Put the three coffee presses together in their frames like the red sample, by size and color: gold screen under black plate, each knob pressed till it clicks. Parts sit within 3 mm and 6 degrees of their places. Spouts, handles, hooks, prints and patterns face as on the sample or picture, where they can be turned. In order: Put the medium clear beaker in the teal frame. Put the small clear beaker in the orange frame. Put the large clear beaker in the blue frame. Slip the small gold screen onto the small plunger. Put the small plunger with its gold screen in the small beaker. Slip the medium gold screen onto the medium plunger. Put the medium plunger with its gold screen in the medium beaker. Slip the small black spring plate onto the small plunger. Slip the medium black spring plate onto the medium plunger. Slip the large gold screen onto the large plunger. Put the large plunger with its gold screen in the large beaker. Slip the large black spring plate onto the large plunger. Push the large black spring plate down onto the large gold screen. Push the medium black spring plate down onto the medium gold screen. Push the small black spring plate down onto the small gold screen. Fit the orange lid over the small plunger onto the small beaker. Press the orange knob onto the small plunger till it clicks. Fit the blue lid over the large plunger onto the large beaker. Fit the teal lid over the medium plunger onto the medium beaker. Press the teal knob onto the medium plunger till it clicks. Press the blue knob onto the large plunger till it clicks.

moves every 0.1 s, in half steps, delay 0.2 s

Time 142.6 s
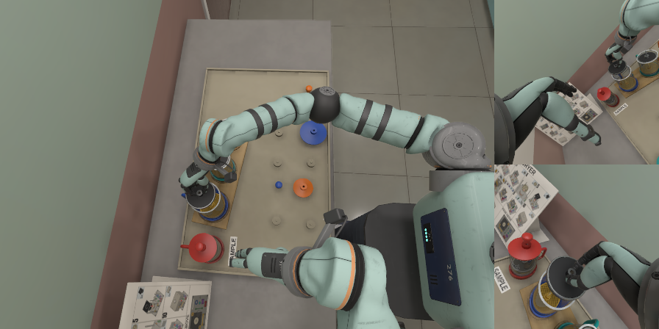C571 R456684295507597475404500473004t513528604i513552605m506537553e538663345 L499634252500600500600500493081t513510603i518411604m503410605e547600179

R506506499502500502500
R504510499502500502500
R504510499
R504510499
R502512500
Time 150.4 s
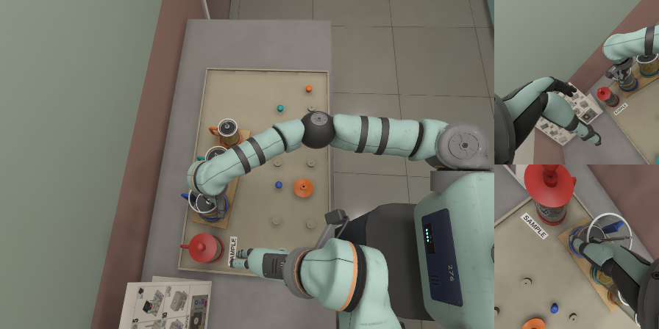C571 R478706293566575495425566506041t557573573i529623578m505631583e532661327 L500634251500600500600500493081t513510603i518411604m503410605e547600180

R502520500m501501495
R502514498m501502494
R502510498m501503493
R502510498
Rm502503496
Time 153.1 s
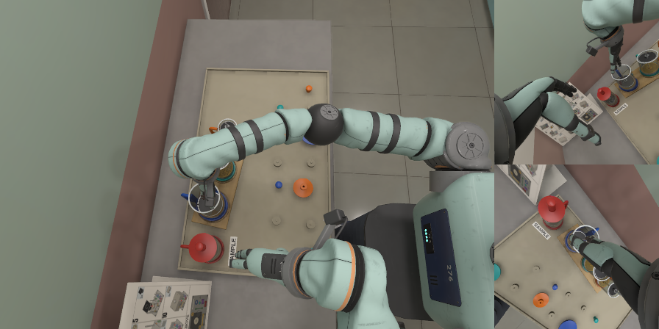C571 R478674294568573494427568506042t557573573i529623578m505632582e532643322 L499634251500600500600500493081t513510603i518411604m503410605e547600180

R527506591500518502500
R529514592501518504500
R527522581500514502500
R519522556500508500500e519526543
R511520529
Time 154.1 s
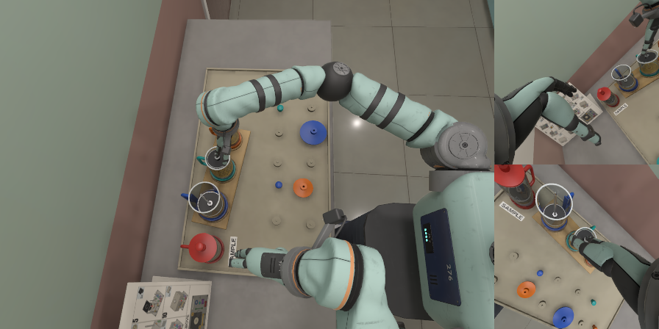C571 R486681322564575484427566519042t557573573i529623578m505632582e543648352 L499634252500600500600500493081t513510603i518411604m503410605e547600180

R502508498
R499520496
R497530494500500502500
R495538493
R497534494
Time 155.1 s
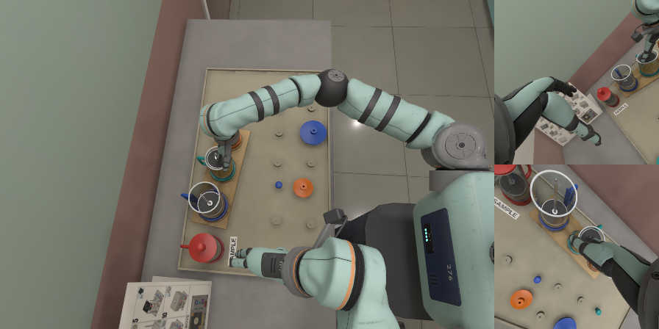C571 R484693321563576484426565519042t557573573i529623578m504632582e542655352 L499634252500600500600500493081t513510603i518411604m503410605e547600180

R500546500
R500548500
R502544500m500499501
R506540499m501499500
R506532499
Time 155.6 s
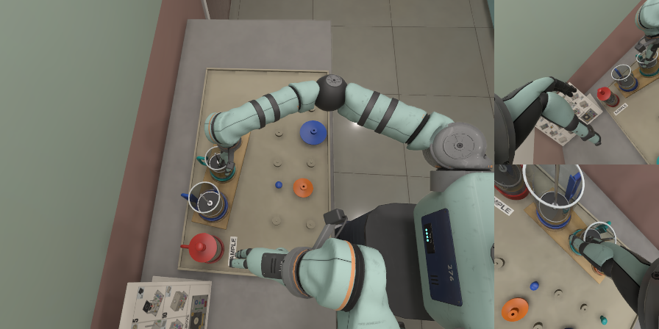C571 R484704321562577484426564519042t557573573i529623578m504632582e543661352 L499634252500600500600500493081t513510603i518411604m503410605e547601180

R506524499
R506518497m501498502
R503514495m501498503
R501510496m501497504
R499508494m501497505
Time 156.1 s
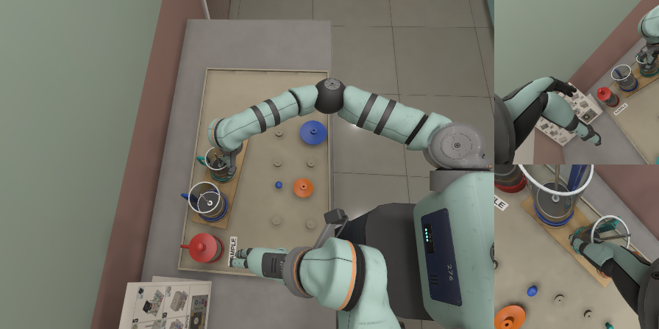C571 R485711321562577484425564519042t557573573i529623578m504633579e543666353 L499634252500600500600500493081t513510603i518411604m503410605e547600180

R499508496m502496506
hold
Rm504497505
hold
Rm505497505
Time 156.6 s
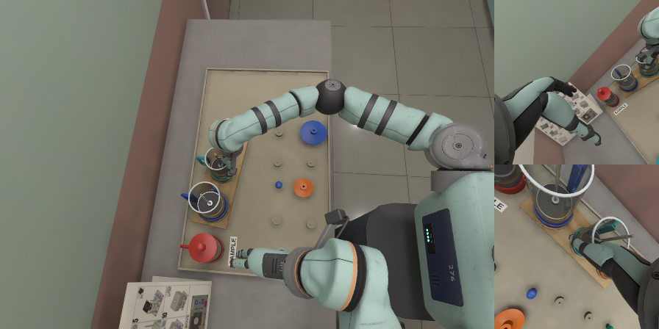C571 R484711320560578485424562520042t557573573i529623578m502632581e543666352 L499634251500600500600500493081t513510603i518411604m503410605e547601180

R506508497
R505508495m506497504
R505508495
hold
Rm506497504
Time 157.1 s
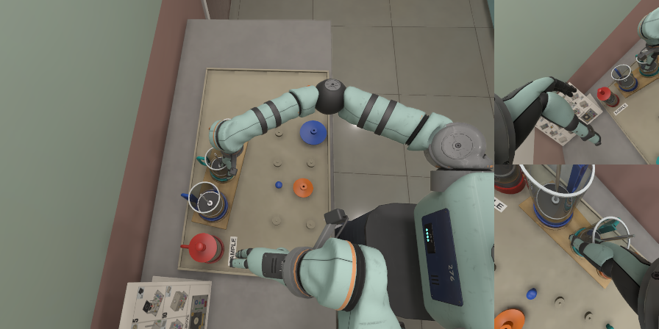C571 R484711320560578485424562520042t557573573i529623578m503632582e543666353 L499634252500600500600500493081t513510603i518411604m503410605e547601180

Rm507496504
R504506497
R504500501
R505494503
R505486503m505496505e495500493
R506478501
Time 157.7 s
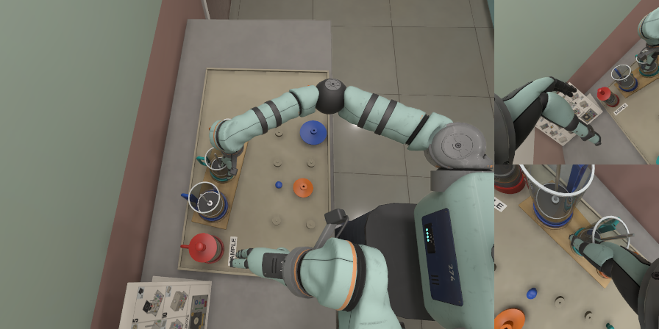C571 R485711320560578485425562520042t557573573i529623578m505632581e544666353 L499634252500600500600500493081t513510603i518411604m503410605e547601180

R508472499m500500501
R506464497m496502497
R504446499m495503497
R502426500
R502416498m498502497
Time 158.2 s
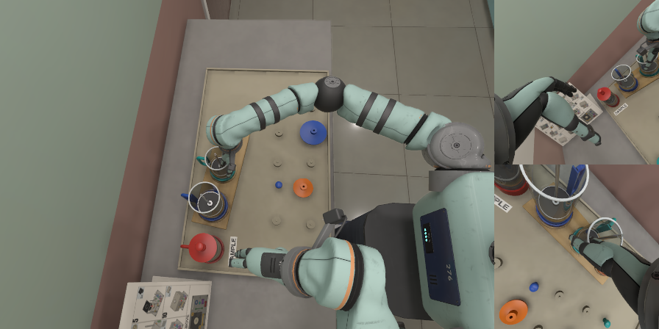C571 R485706321563576484426565519041t557573573i529623578m509630584e543664353 L499634252500600500600500493081t513510603i518411604m503410605e548600179

R502414498
R502424500
R504438501
R507458517500504498500
R510476537499508496500
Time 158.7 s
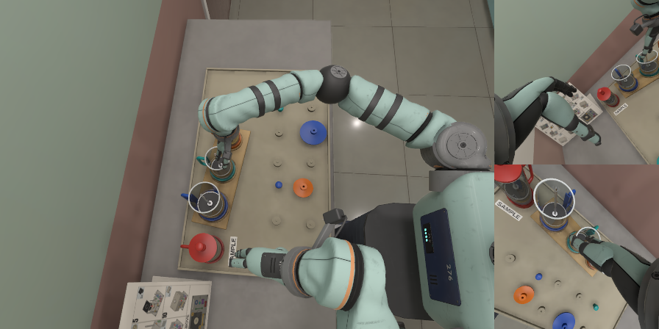C571 R485685321563576484426565519041t557573573i529623578m505630585e543650352 L499634252500600500600500493081t513510603i518411604m503410605e547600180

R517492564499514496500
R520502584499520494500
R520512586497518494500e524514533
R519518576499514496500e521522527
R512520549
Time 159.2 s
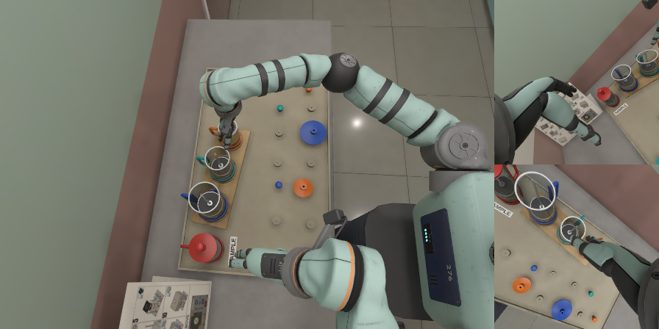C571 R488680334564573476431568526041t557573573i529623578m505630585e547646357 L499634252500600500600500493081t513510603i518411604m503410605e547600180

R508518521
R505510503
hold
hold
hold
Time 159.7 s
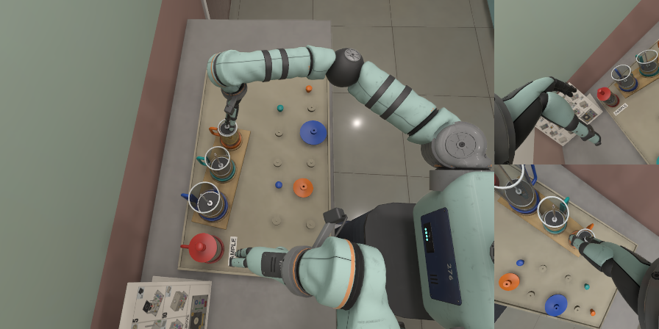C571 R490685347563572472434569530041t557573573i529623578m505630585e551650362 L499634252500600500600500493081t513510603i518411604m503410605e547600179

hold
hold
hold
R501496496
hold
hold
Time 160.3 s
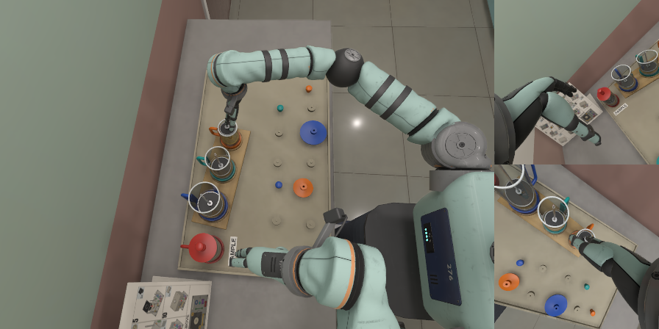C571 R490685346563572472434569530041t557573573i529623578m505630585e551650362 L499634252500600500600500493081t513510603i518411604m503410605e547600180

R501506496
R499518496
R497530494498500500500
R497538494
R499534496
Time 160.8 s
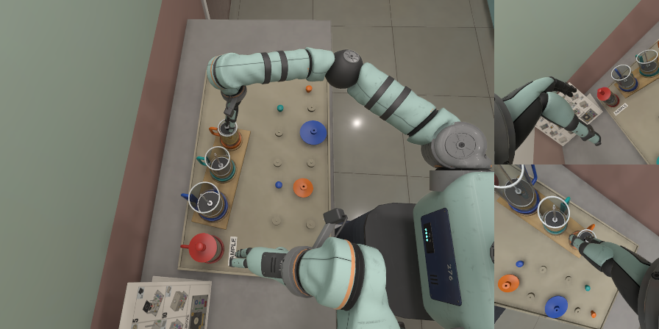C571 R490687346563572472434569530041t557573573i529623578m505630585e550651362 L499634252500600500600500493081t513510603i518411604m503410605e547600180

R501526496
R501522496
R504524497
R504530497
R504538499m500504495
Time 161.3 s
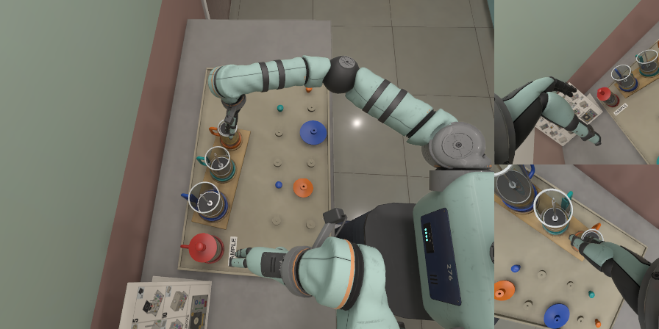C571 R489696345563572471434570529040t557573573i529623578m504629586e550657362 L499634252500600500600500493081t513510603i518411604m503410605e547600180

R502542500m500504494
R502542500
R504532499m500503494
R504524497
R504516497m500503494
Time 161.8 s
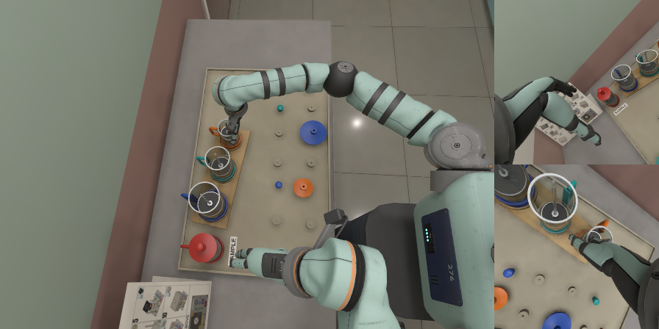C571 R489706345563572472434569529041t557573573i529623578m505631584e551662363 L499634252500600500600500493081t513510603i518411604m503410605e547600180

R502512498m501503494
R501510496m501503494
R499510496m501503494
Rm501503493
Rm501504492
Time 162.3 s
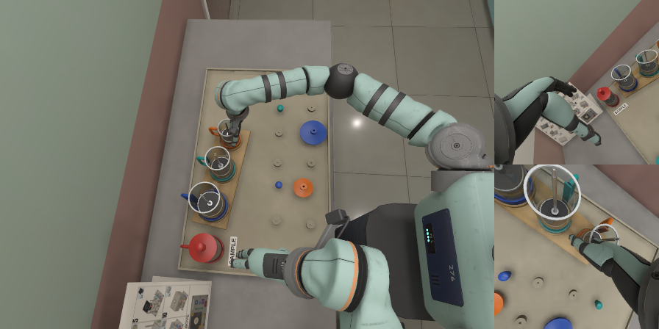C571 R489710345562574472433568530042t557573573i529623578m504631583e551665363 L500634251500600500600500493081t513510603i518411604m503410605e547600180

R500508498m501505490
Rm501505489
Ri501499500m502505489
R502506500m503505489
R502500502i501498501
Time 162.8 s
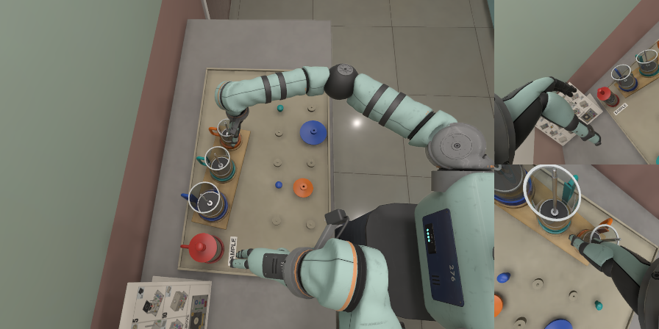C571 R489710345561574472432567531042t557573573i528623578m503632582e551665363 L500634251500600500600500493081t513510603i518411604m503410605e547601180

R505492503i501499500m502505493
R504482501i501499499m502503496
R506472499i501501497m501500501
R508468499i500502497m501498505
R508458497500500500500m500496508
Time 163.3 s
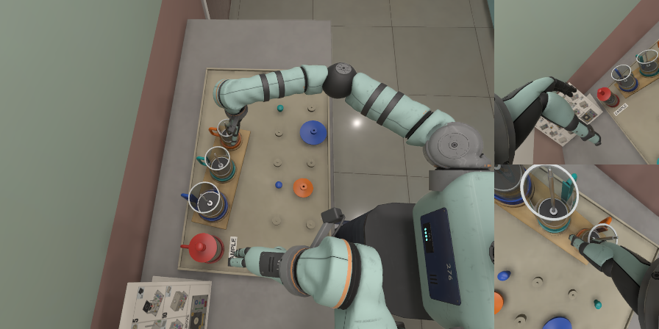C571 R489709346563572471434569529043t557573573i529620581m505637572e551664363 L498634252500600500600500493081t513510603i518411604m503410605e547600180

R504440497m499496508
R502426498i500503496
R502422498m499498503
R502430498
R504450497m500499501
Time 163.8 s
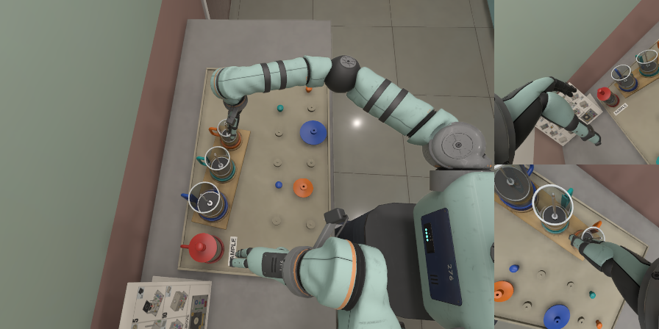C571 R490696346563572471434569529041t557573573i529620581m505633580e551656363 L499634252500600500600500493081t513510603i518411604m503410605e547600180

R504470497
Ri500501499
hold
hold
hold
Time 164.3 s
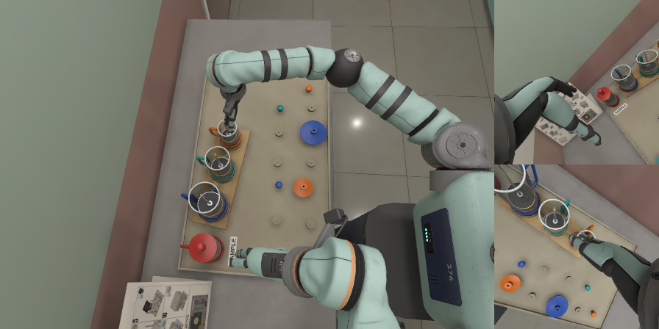C571 R490684346563572471434569529041t557573573i529622579m505632582e550649362 L499634252500600500600500493081t513510603i518411604m503410605e547600180

Rt501499500i499499501m500500501
Rt505485510i495493509m499489511
Rt497457526i489482518m498445524
Rt472432531i486472522m499413502
Rt454431522i489473518m501419472
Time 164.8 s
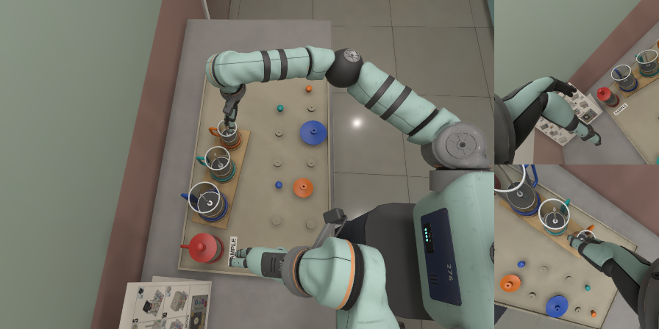C571 R490685346563572471434569529043t560567578i526619583m504626588e550649362 L499634252500600500600500493081t513510603i518411604m503410605e547600180

Rt460450508m503454461
hold
Rt488489497m500497492
Rm500499495
Rm500500496
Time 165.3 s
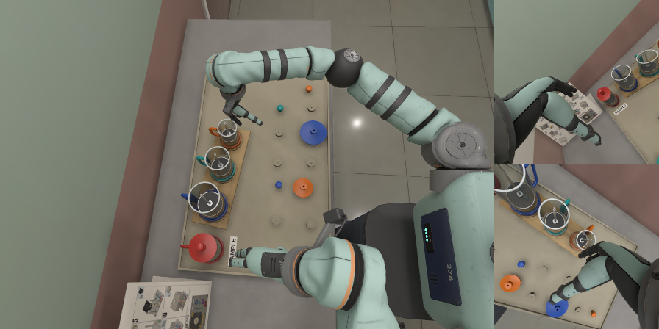C571 R490685346563572471434569529059t518492604i513590603m505537567e550649362 L499634252500600500600500493081t513510603i518411604m503410605e547600180

Rt499503501i500497501
R509496492500500502500t500501500i500499500m500500498
R518494485501498506500t500503501i500497501
R530500475500494510500
R543508465498492514500t500503501i500496501
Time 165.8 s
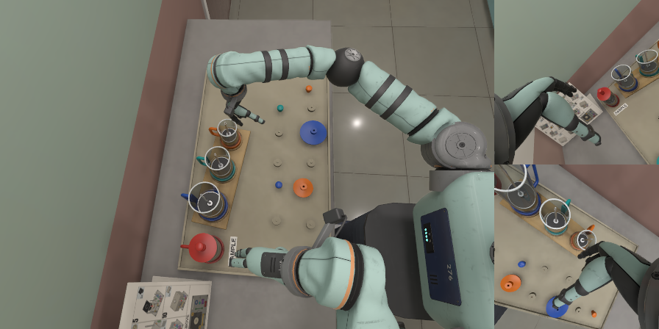C571 R491685345562573472433569529058t513491604i513587604m505537563e551650362 L499634252500600500600500493081t513510603i518411604m503410605e547600180

R546512460499492518500e543524540
R546514460497490519500i499496500e542526536
R542518463495490519500i500497501e535524529
R539518465495490519500t500506501i500493501m500500499
R539518467495490519500t500503500i500497500m500500501
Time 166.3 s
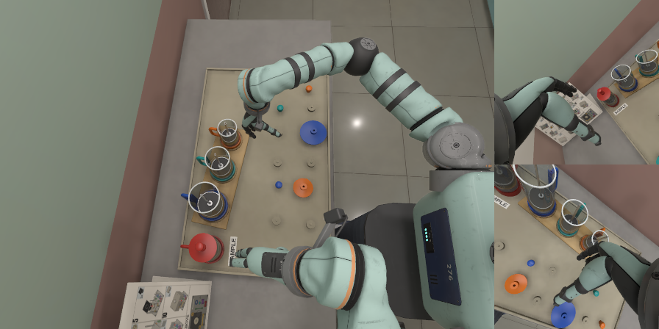C571 R501689336552582476421557522053t513494605i513582605m505536562e562653372 L499634252500600500600500493081t513510603i518411604m503410605e547600180

R539518467495488519500t500503500i500496500m500500501
R538520469493488517500t500501499i500498499
R536522472493488517500t500502500i500496500
R536522472493488517500t500503500m500500499
R534522472491488518500t500504500i500496500
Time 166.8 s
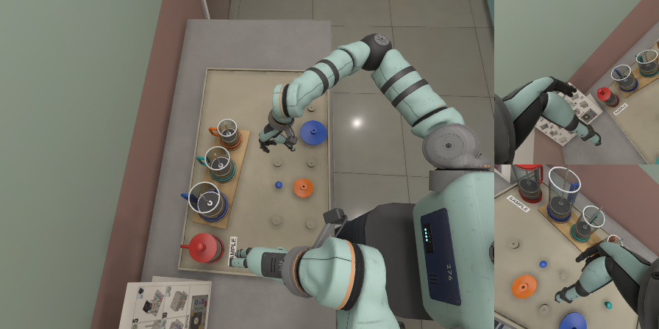C571 R511695327539589476410542511045t513499605i513576605m505536563e573658379 L499634252500600500600500493081t513510603i518411604m503410605e547601180

R534526472489488518500i500496500
R534528472489486518500t500504500i500495500e538530512
R534528472488486516500t500508500
R534530472488486516500t500502500i500496500
R532534474488486516500t500498500i500499500
